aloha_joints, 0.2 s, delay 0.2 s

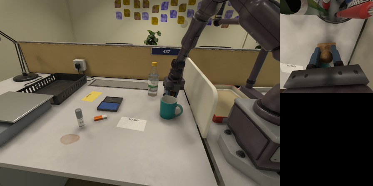R joints 27 44 -17 113 21 17 17, 286 -277 75, 4 -17 -99, -97 -26 0, 30. Camera 374 376 415, 11 -88 -46, -99 -13 1
[0.477, 0.773, -0.296, 1.972, 0.358, 0.296, 0.294, 0.32]

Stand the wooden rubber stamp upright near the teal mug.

[0.289, 0.801, -0.280, 1.832, 0.287, 0.394, 0.303, 0.21]
